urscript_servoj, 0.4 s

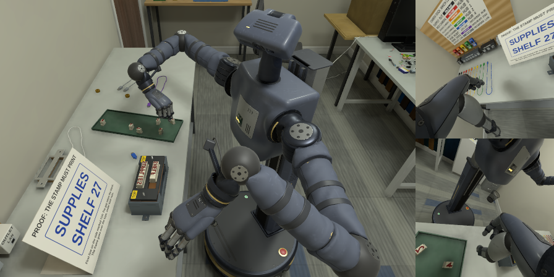R joints 110 78 -110 117 131 -85 -89, 338 -288 962, 0 1 -100, -56 83 1, 14, tips 15 27 124, 15 67 126, 6 44 74, -10 40 66, -21 39 60. L joints 74 73 -38 120 79 -97 40, 460 338 1114, 0 0 -100, -100 0 0, 96, tips 15 12 123, 21 -106 124, 4 -106 125, -12 -107 122, -28 -104 102. Torso joints 645. Base. Camera 550 642 1690, -30 -68 -67, -91 41 0
servoj([1.9193, 1.3632, -1.9230, 2.0451, 2.2829, -1.4881, -1.5486]) # right
rq_move(218) # right
set_thumb([0.015, 0.027, 0.124]) # right
set_index([0.015, 0.067, 0.126]) # right
set_middle([0.006, 0.044, 0.074]) # right
set_ring([-0.010, 0.040, 0.066]) # right
set_little([-0.021, 0.039, 0.060]) # right
servoj([1.2935, 1.2697, -0.6578, 2.0991, 1.3709, -1.7005, 0.7000]) # left
rq_move(0) # left
set_thumb([0.015, 0.012, 0.123]) # left
set_index([0.021, -0.106, 0.124]) # left
set_middle([0.004, -0.106, 0.125]) # left
set_ring([-0.012, -0.107, 0.122]) # left
set_little([-0.028, -0.104, 0.102]) # left
set_torso([0.645])
set_base([0.000, 0.000, 0.0000])

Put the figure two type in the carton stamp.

servoj([1.8779, 1.7179, -1.9193, 2.0317, 2.1579, -1.5991, -1.6516]) # right
set_middle([0.006, 0.044, 0.075]) # right
servoj([1.2950, 1.2673, -0.6587, 2.0957, 1.3693, -1.7020, 0.6979]) # left
set_base([0.000, 0.000, 0.0002])
